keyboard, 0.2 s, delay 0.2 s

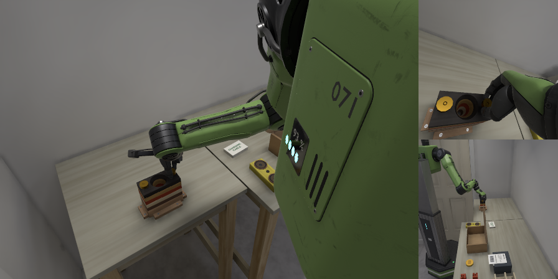R -128 561 555, 0 100 -2, -6 2 100, 17, tips 15 31 124, 23 63 124, 5 64 125, -10 43 56. Base. Camera 686, -1 62 78, 100 2 0

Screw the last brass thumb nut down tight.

> w1 e6 z2 thumb 0 -8 2 index 0 4 1 middle 0 6 2
